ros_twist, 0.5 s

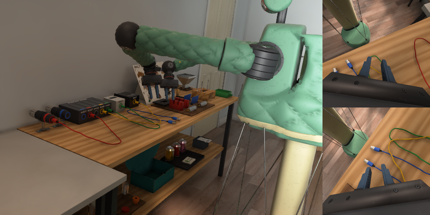R 658 -197 130, -34 40 -85, 75 66 1, 29. L 657 16 182, -44 30 -85, 66 75 -7, 29. Camera -132 1513 607, 43 -86 -28, -88 -46 9

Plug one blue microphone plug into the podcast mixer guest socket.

right_twist: {linear: {x: -0.062, y: 0.005, z: -0.063}, angular: {x: 0.05, y: 0.07, z: 0.95}}
right_gripper: {position: 0.029}
left_twist: {linear: {x: -0.069, y: -0.049, z: -0.096}, angular: {x: -0.04, y: 0.08, z: 1.00}}
left_gripper: {position: 0.029}
